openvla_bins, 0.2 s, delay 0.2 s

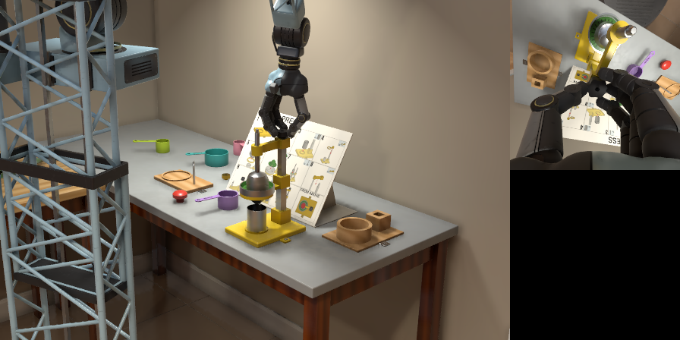R 82 -117 2053, -6 93 36, -87 -23 44, 30, tips 0 -23 175, 30 14 176, 0 29 179, -30 14 176. Base. Camera 851, 1 -95 -32

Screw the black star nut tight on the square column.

127 128 128 127 194 151 25 128 126 129 128 128 128 128 128 128 128 128 128 128 128 128
